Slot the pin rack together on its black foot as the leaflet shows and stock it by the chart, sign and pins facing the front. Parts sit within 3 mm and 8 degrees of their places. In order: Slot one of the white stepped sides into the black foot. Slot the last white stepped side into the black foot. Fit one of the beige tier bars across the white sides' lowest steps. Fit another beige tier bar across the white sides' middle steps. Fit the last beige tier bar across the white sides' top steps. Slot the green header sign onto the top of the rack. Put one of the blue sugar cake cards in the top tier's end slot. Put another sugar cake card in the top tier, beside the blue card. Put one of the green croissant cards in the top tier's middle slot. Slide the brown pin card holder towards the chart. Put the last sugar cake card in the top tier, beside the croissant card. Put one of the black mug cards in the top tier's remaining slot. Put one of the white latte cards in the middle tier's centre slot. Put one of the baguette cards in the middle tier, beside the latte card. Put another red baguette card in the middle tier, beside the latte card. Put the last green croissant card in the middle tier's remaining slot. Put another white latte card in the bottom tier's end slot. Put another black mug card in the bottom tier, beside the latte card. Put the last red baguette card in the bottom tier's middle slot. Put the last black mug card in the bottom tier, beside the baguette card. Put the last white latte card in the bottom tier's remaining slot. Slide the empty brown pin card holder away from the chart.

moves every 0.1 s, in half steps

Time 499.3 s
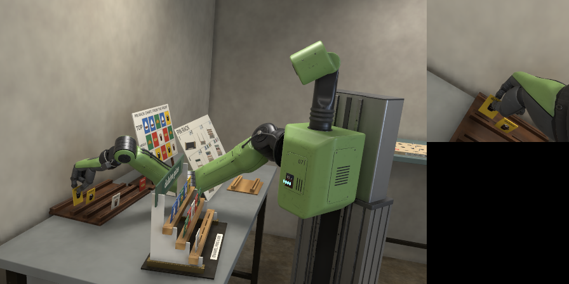C513 R399614543472596509410471533000t520548621i520560626m505535576r491533567e486616567

R505408511492510510500
R507406513492510510500
R509408512490510509500
R509410512490510509500
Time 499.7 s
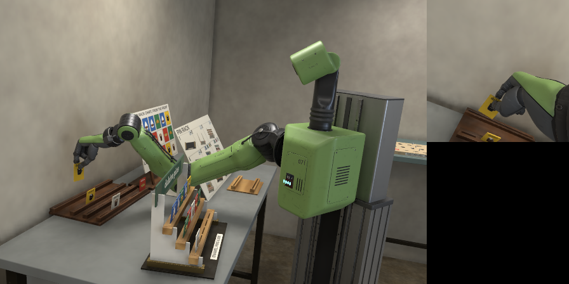C513 R400593545466594505416467542000t520548621i520560626m505535576r491533567e480608566

R509410512490510511500
R511410512488508511500
R512410514486508512500
R512410514486508512500
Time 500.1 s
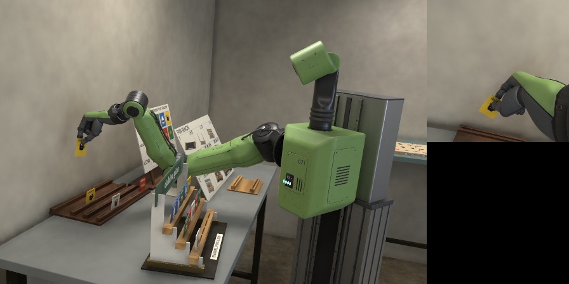C513 R402574548458591499421464550000t520548621i520560626m505535576r491533567e475598565

R514410513487506514500
R514412513487506514500
R511424512486504512500
R511442510490504509500
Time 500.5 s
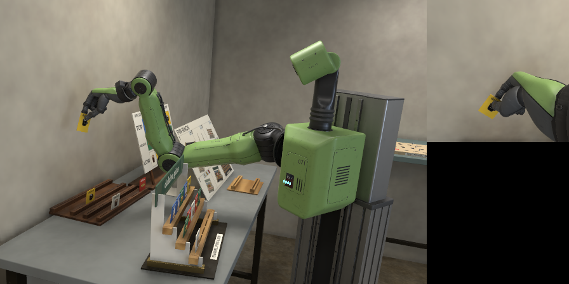C513 R405555550450586491427463557000t520548621i520560626m505535576r491533567e472589563

R505468505493502506500
R502488501
hold
hold
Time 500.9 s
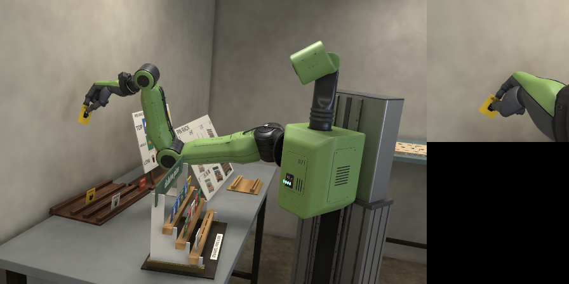C513 R405551551447584489428463559000t520548621i520560626m505535576r491533567e471586563

B498500501
B491500504
B481500508
B470500513
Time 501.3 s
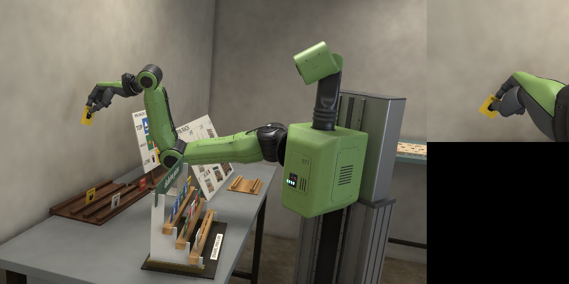C513 R409551551448584489427463558000t520548621i520560626m505535576r491533567e474587564

B461499517
B452499522
B445499523
B440499525
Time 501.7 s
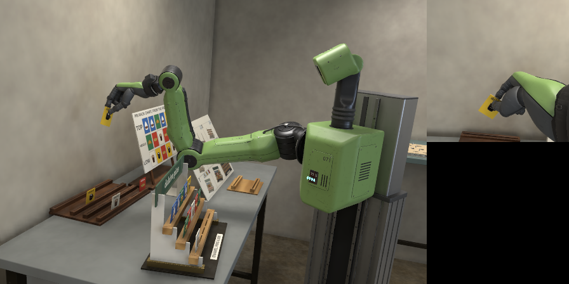C513 R425551552449584485424463553000t520548621i520560626m505535576r491533567e488587568

R502498502 B436498528
B433498530
B432498528
B433498527
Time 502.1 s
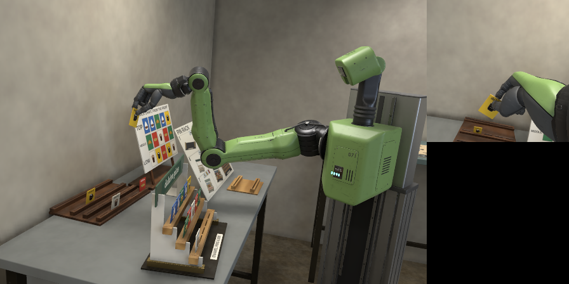C513 R447551554450584481419463546000t520548621i520560626m505535576r491533567e507587576

B435498527
B440498525
B445499522
B452499519
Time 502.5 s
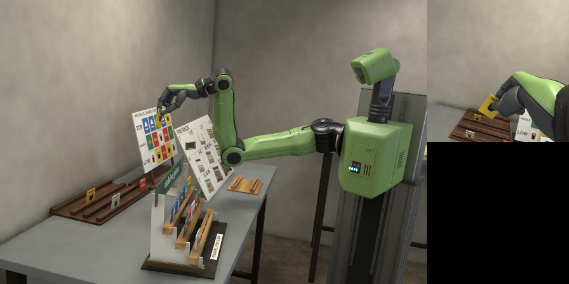C513 R465551559451584477416463540000t520548621i520560626m505535576r491533567e524587585

B461499517
R498502498 B470499513
B480500507
B490500503
